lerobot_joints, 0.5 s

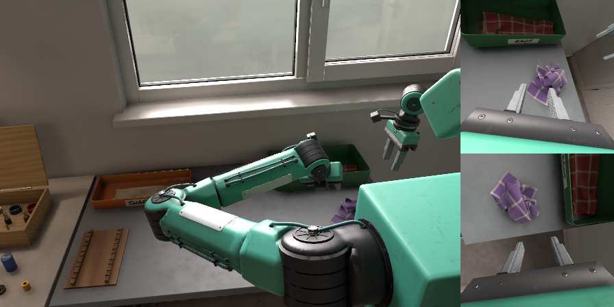R joints 92 44 -89 101 94 -84 -31, 601 -186 167, 3 13 -99, 100 -4 3, 52. L joints 70 39 -75 123 56 -68 60, 544 32 148, 42 -46 -78, -45 -86 26, 41. Torso joints 578. Base. Camera -316 417 829, 85 -10 -52, -14 -99 -4
{"right_j1.pos": 91.6, "right_j2.pos": 43.9, "right_j3.pos": -89.5, "right_j4.pos": 101.0, "right_j5.pos": 93.6, "right_j6.pos": -83.9, "right_j7.pos": -30.5, "right_grip.pos": 47, "left_j1.pos": 70.0, "left_j2.pos": 38.7, "left_j3.pos": -75.0, "left_j4.pos": 122.9, "left_j5.pos": 56.1, "left_j6.pos": -68.3, "left_j7.pos": 60.4, "left_grip.pos": 37, "t1.pos": 577.9, "forward.pos": 0.0, "left.pos": 0.0, "turn_left.pos": 0.0}

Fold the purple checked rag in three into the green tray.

{"right_j1.pos": 90.1, "right_j2.pos": 47.8, "right_j3.pos": -88.9, "right_j4.pos": 105.7, "right_j5.pos": 95.0, "right_j6.pos": -82.9, "right_j7.pos": -29.8, "right_grip.pos": 53, "left_j1.pos": 56.8, "left_j2.pos": 34.5, "left_j3.pos": -73.9, "left_j4.pos": 125.5, "left_j5.pos": 36.8, "left_j6.pos": -62.3, "left_j7.pos": 82.9, "left_grip.pos": 37, "t1.pos": 577.4, "forward.pos": 0.0, "left.pos": -0.2, "turn_left.pos": 0.0}
